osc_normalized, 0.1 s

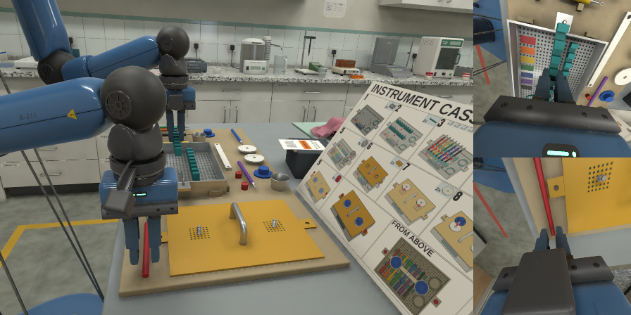R 367 -339 48, 0 0 -100, 100 0 0, 18. L 434 50 93, 1 0 -100, 100 1 1, 15. Base. Camera 395 -731 355, 23 90 -38, 97 -23 6

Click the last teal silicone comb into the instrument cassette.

[0.000, 0.000, 0.000, 0.000, 0.000, 0.000, 0.62, -0.052, -0.038, -0.049, 0.000, 0.000, 0.000, 1.00, 0.000, 0.000, 0.000]
